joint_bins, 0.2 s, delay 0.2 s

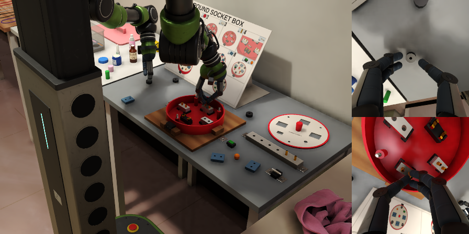R joints -39 6 70 -32 -75 -88, 419 12 62, -11 11 -99, -71 69 15, 0, tips 0 -8 145, 12 7 147, -12 4 145. L joints 24 3 70 21 -102 36, 393 324 39, 3 6 -100, -49 -87 -7, 33, tips 0 26 146, 12 -24 147, -12 -24 147. Torso joints 816. Base. Camera -493 -922 836, 53 65 -55, 77 -63 1

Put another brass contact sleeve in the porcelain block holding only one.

128 128 128 128 128 128 0 128 125 128 128 132 129 128 131 128 128 128 128 128 128 128 66 128 128 128 128 128 128 128 128 128 128 128 128 128
